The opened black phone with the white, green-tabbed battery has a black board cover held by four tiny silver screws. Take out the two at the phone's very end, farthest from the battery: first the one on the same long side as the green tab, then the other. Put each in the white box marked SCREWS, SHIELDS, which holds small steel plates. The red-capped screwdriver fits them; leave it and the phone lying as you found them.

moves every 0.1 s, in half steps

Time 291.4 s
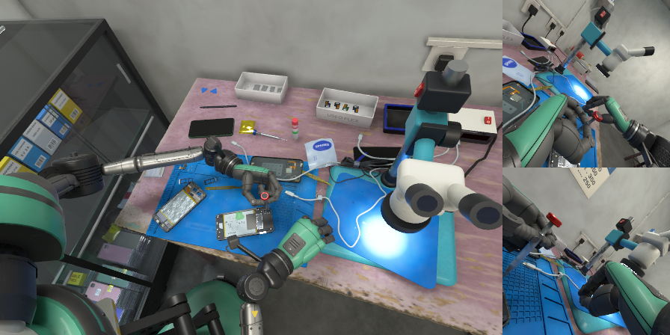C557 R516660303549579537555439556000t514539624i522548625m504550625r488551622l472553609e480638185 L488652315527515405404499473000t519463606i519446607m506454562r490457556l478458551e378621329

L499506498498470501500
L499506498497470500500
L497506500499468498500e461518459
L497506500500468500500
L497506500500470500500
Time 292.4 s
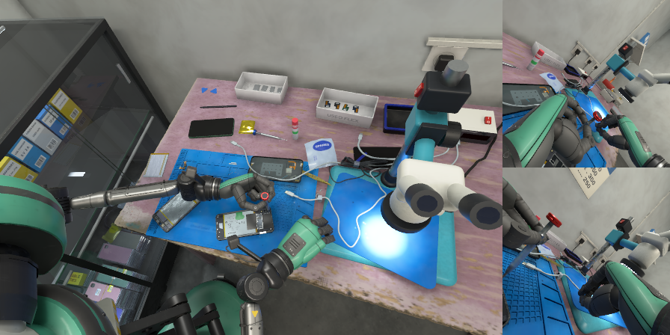C557 R516660303549579537555439556000t514539624i522548625m504550625r488551622l472553609e480638185 L489653316573514433433499426000t519463606i519446607m506454562r490457556l478458551e360626311

L500504500499470498500
L500506500498468501500
L497506500498468501500
Ri500502500 L497506500500470500500
L498506501500470500500
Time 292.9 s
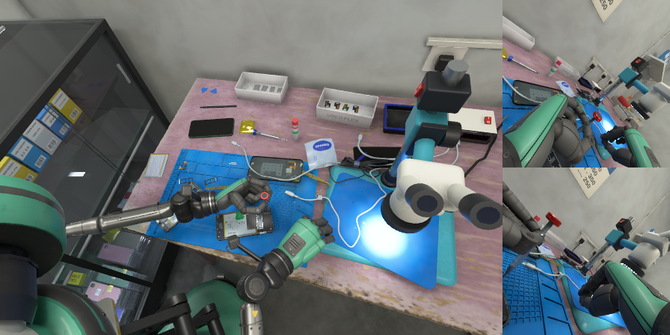C557 R516660303549579537555439556000t514539624i521548625m504550625r488551622l472553609e480638185 L490653316589514456456499410000t519463606i519446607m506454562r490457556l478458551e357631295

L498506501499468498500
L498506501497470500500
L498506501498474501500
L500506500500480500500
L498506501500488500500
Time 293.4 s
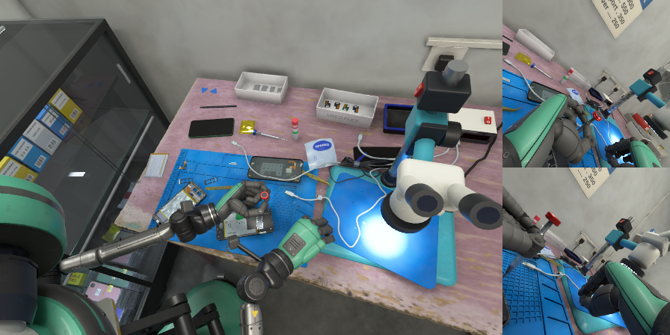C557 R516660303549579537555439556000t514539624i521548625m504550625r488551622l472553609e480638185 L490653317596514477477499403000t519463606i519446607m506454562r490457556l478458551e361635275

hold
hold
hold
L500502500
L500498500
